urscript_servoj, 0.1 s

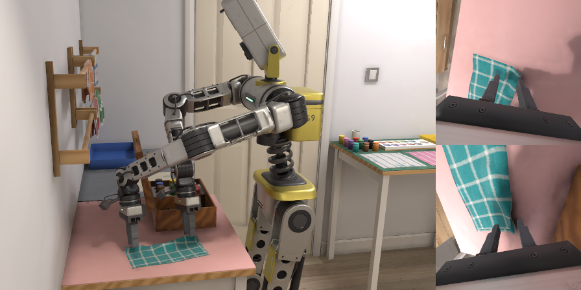R joints 82 -3 -126 86 86 -40 79, 332 96 36, -5 24 -97, 22 -94 -25, 37. L joints 76 11 -114 53 88 -71 -120, 519 139 37, -5 20 -98, 22 -95 -21, 36. Torso joints 486. Base. Camera 572 1535 716, -22 -94 -25, -98 22 2
servoj([1.4281, -0.0555, -2.1909, 1.5057, 1.4949, -0.7062, 1.3847]) # right
rq_move(170) # right
servoj([1.3298, 0.1843, -1.9931, 0.9284, 1.5415, -1.2365, -2.0985]) # left
rq_move(170) # left
set_torso([0.486])
set_base([0.000, 0.000, 0.0000])

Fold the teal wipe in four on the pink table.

servoj([1.4683, -0.0582, -2.1759, 1.5401, 1.5180, -0.7432, 1.3327]) # right
servoj([1.3778, 0.2508, -2.0062, 1.0227, 1.5890, -1.2412, -2.0307]) # left
